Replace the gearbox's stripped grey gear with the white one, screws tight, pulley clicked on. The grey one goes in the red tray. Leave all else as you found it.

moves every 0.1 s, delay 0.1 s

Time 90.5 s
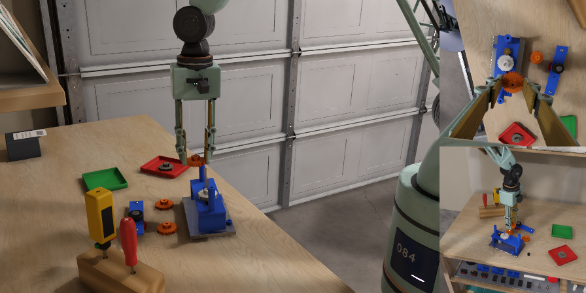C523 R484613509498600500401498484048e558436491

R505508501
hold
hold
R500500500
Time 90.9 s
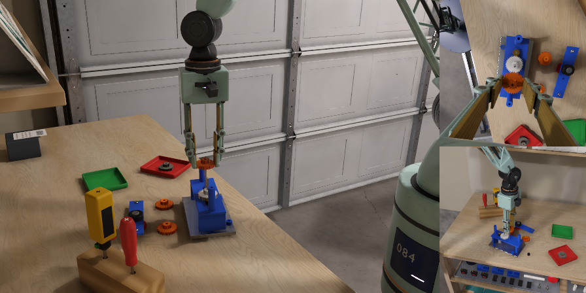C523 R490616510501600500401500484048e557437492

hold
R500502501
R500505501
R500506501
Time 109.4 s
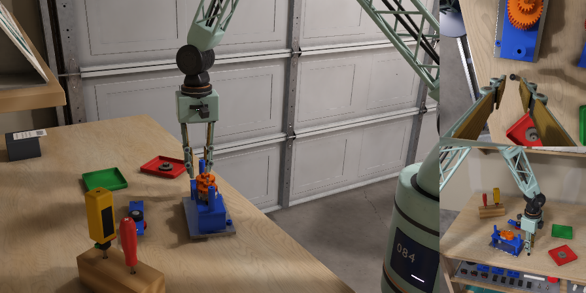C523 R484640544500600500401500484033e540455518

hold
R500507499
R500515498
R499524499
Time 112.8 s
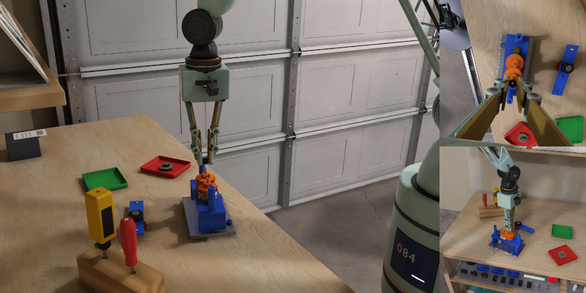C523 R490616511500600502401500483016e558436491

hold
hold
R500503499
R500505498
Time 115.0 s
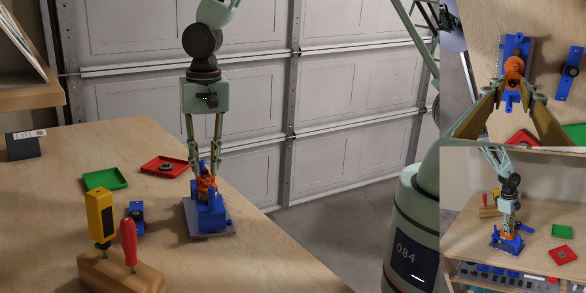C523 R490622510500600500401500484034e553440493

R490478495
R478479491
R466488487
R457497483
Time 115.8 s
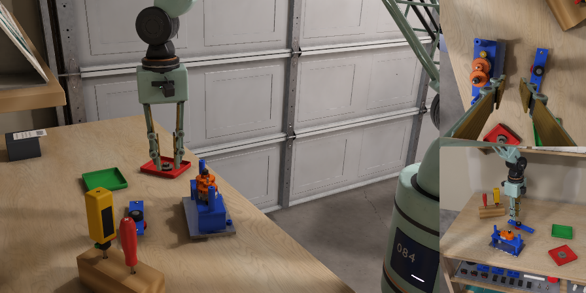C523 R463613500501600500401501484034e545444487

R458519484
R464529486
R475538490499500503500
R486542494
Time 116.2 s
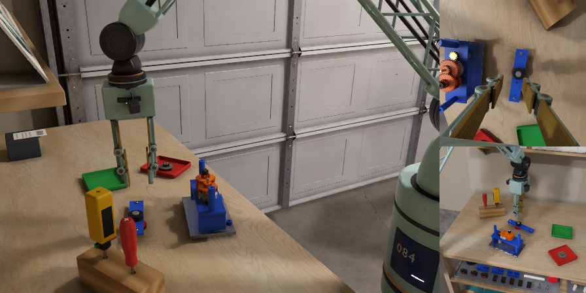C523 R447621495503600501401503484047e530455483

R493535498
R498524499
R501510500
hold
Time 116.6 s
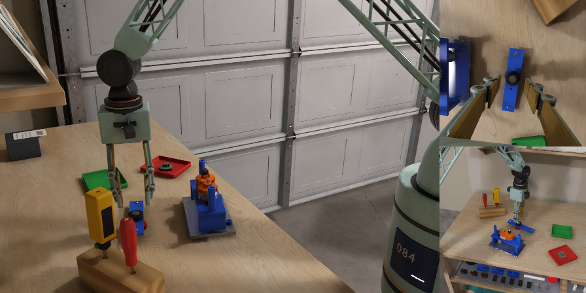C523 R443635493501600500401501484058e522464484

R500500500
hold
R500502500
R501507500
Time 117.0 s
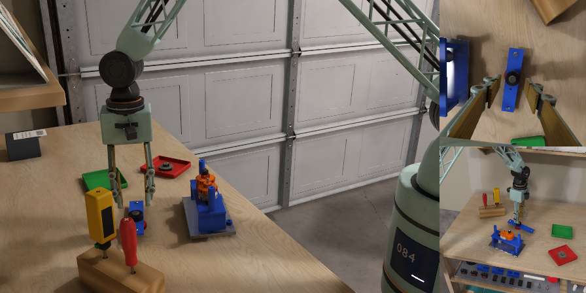C523 R443636493500600500401500484058e522463484

R501515499
R500524499
R500528499
R500524500
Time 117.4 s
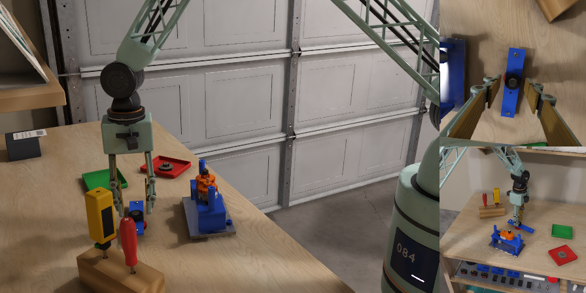C523 R444644493500600500401500484058e519467484

R500515500
R500506500
hold
hold
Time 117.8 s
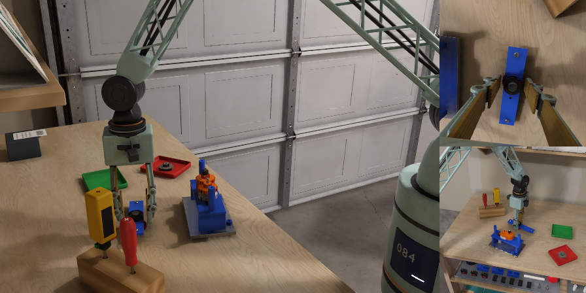C523 R444649493500600500401500484058e515471485

R500500500500500500469
hold
hold
hold
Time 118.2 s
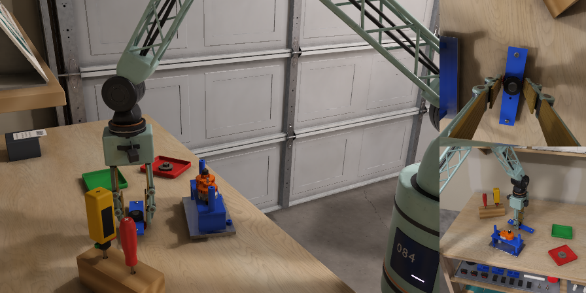C523 R444650493500600500401500484052e515471485

hold
hold
hold
hold
R500491500
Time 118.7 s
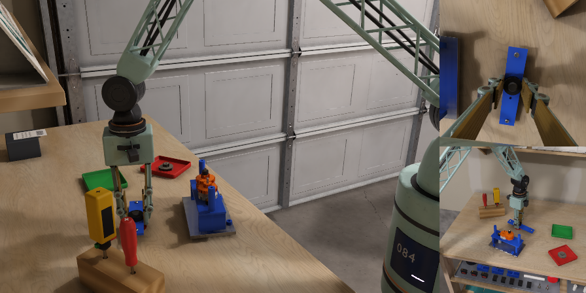C523 R444650493500600500401500484038e515471485

R500479500
R501463500
R500453500
R501447500
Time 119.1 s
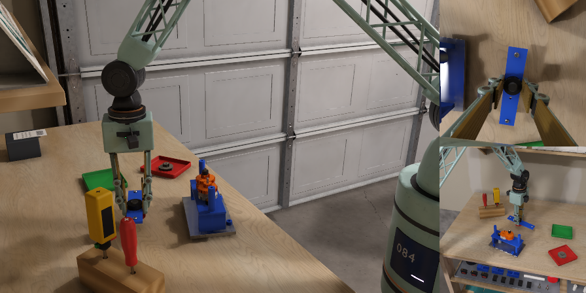C523 R444638493499600500401499484038e520466484

R503447501
R512450503
R523455505
R536468508
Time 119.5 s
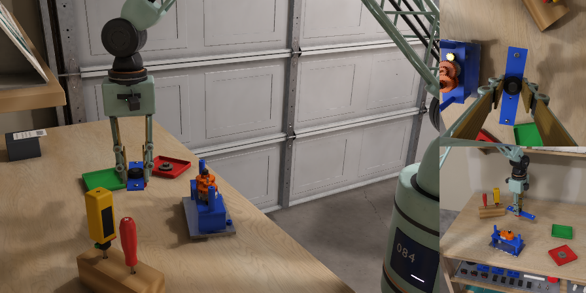C523 R447616494499600500401499484038e532453483

R546482510
R551493511
R552497511
R552500511
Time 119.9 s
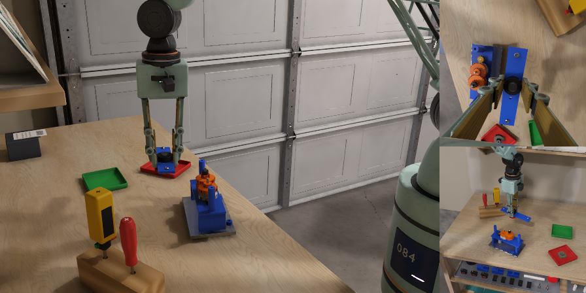C523 R467609497498600500401498484038e549441484

R551501511
R545504510
R534508508
R519514504
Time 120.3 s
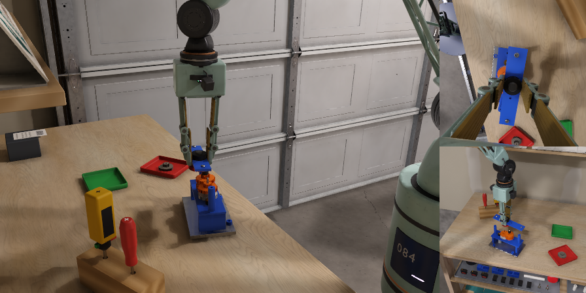C523 R486610501498600500401498484038e561434486

R507517501
R500512500
hold
hold
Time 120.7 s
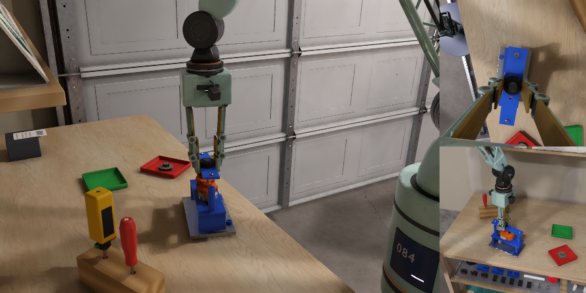C523 R491616502500600500401500484038e559435487

hold
hold
R501503500
R501505501
R500506501
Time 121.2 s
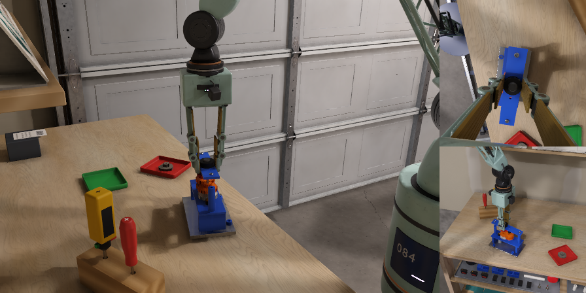C523 R491616502500600500401500484038e558435487

R499505500
hold
hold
R500504499
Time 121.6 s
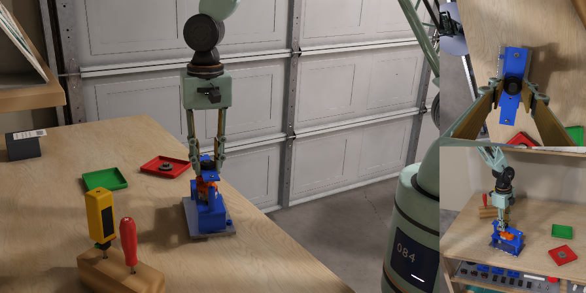C523 R491617502500600500401500484038e557436488

R500502499
R500500499
R500497500
R500493500
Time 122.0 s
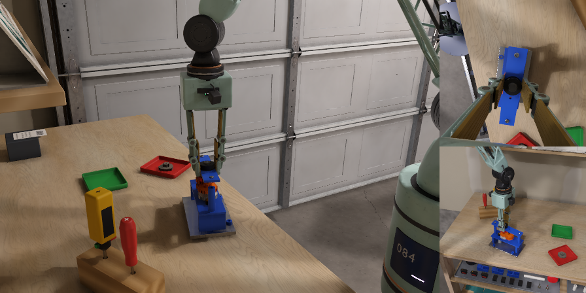C523 R491618502500600500401500484039e557436487

R499493501
hold
R500497500
R501499499
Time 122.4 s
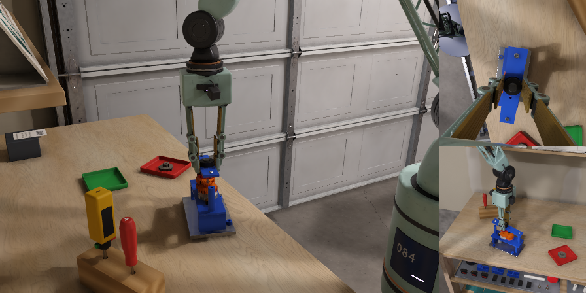C523 R491616502500600499401500484039e558435488

hold
hold
hold
R501502498
R501505497
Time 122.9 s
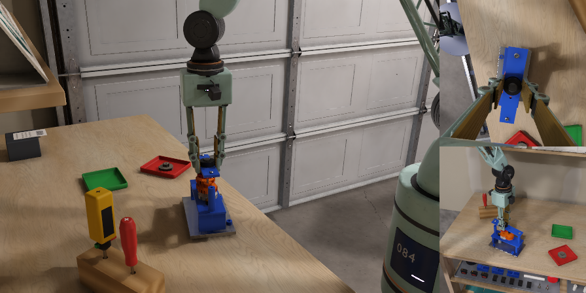C523 R491615502500600500401500484038e559435487

R500506498
R500506499
hold
hold
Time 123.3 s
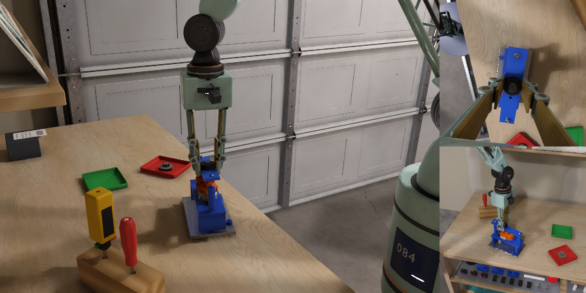C523 R492617501500600500401500484038e557436487

hold
R500501499
R500499499
R500496499
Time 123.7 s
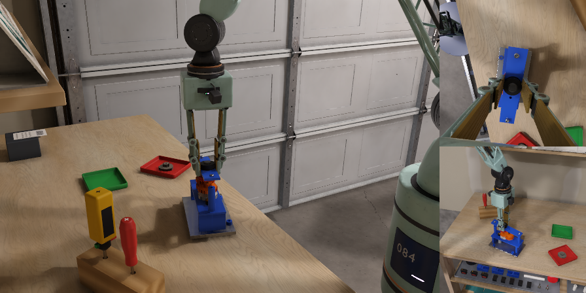C523 R492617501500600500401500484038e558436487

R500494500
hold
R500498499
R500499499
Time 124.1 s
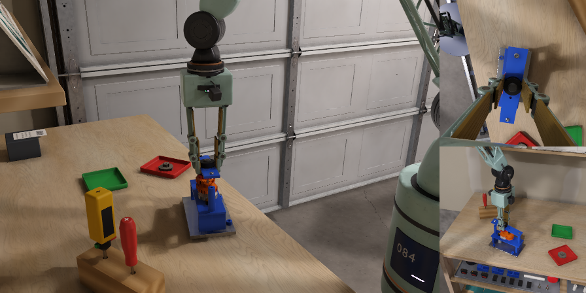C523 R492616501500600500401500484038e559435487

hold
hold
R500502501
R500505501
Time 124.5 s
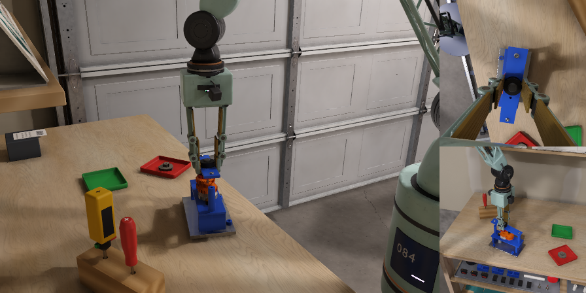C523 R492616501500600500401500484038e559435487

R500507500
R500505499
R500504499
hold
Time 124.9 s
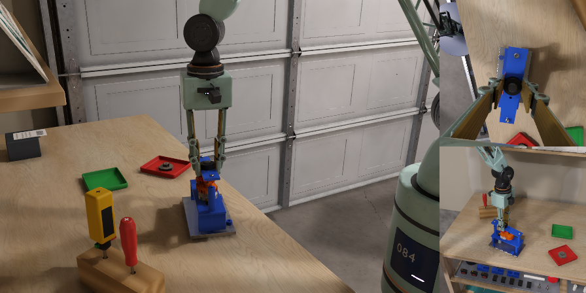C523 R492617501500600500401500484038e557436487

hold
hold
hold
hold
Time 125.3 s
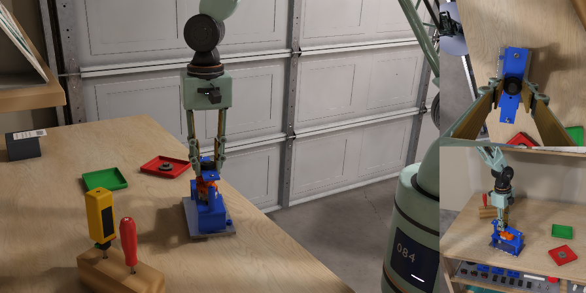C523 R492617501500600500401500484038e557436487

R500501500
R500499500
R500496500
R500494500
R500495500
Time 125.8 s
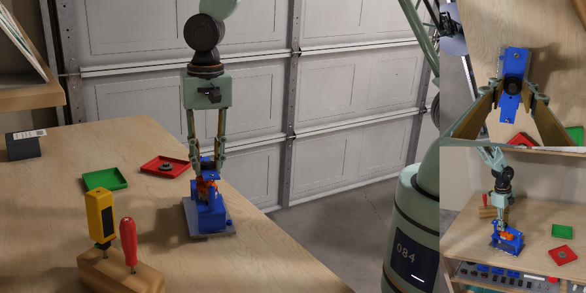C523 R492617501500600500401500484038e558435487

hold
hold
R501503499
R501505499
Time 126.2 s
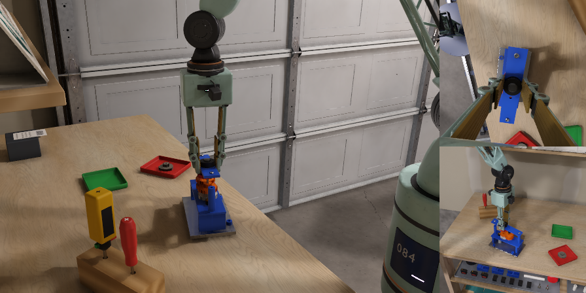C523 R492615501500600500401500484038e559435487

R500506499
R500505499
R500504499
hold
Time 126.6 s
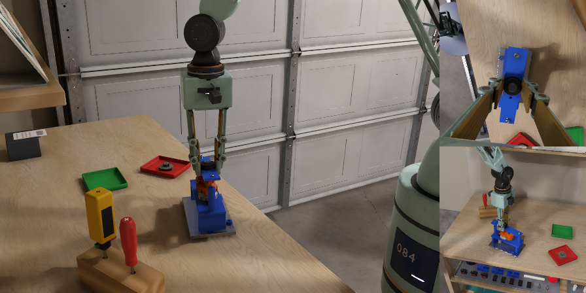C523 R492617501500600500401500484038e557436487

hold
hold
R500501499
R500499499
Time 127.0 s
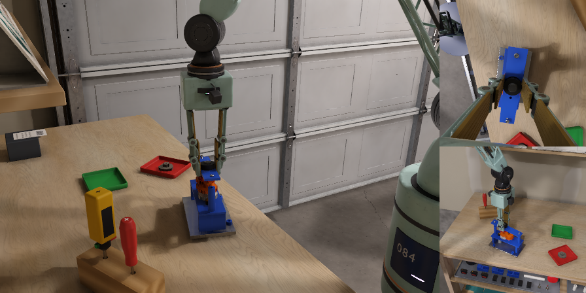C523 R492617501500600500401500484038e557436487

R500496499
R500494499
R500494499
hold
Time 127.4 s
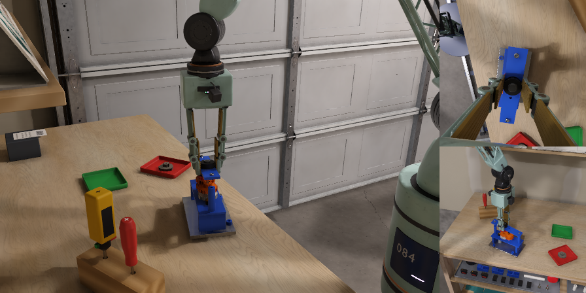C523 R492616501500600500401500484038e558435487

hold
hold
R500500500502500500500
R500501501504500501500
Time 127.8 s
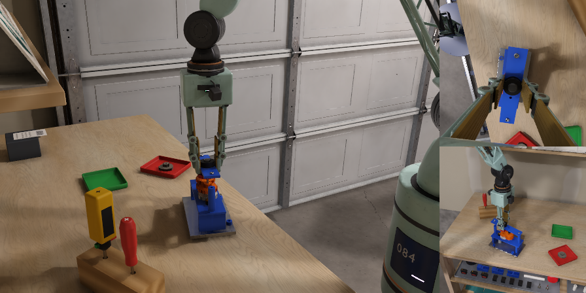C523 R492615500500600500401500484038e559435487

R500501501506500501500
R500501501508500502500
R500501500507500501500
R500501500505500501500
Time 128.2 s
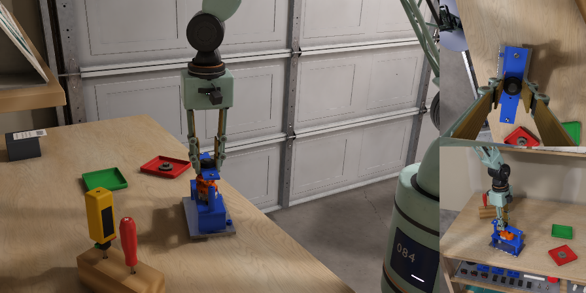C523 R492616501499600508401500484038e559434483

hold
R500499499501500500500
hold
R500500500
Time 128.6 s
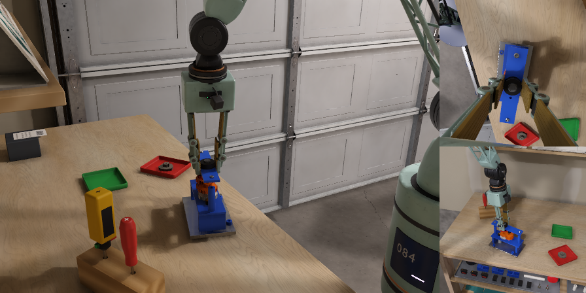C523 R492616501498599512401500484038e559434481

hold
hold
hold
R500500501
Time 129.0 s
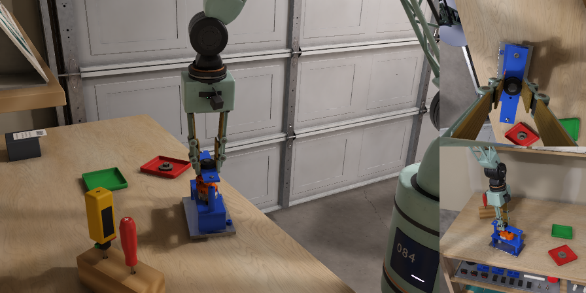C523 R492616501498599512401500484038e559434481

hold
hold
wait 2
R501500499501500500500
R501501499
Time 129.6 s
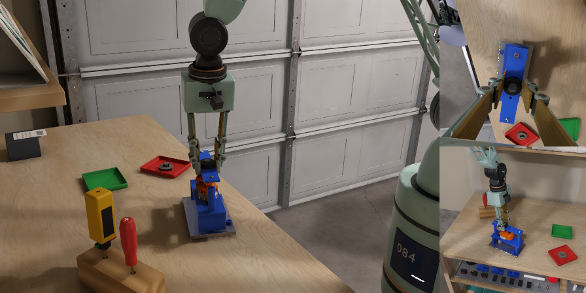C523 R492616501498599512401500484038e559435481

R500503499
R500504500
R500505500
R500504500
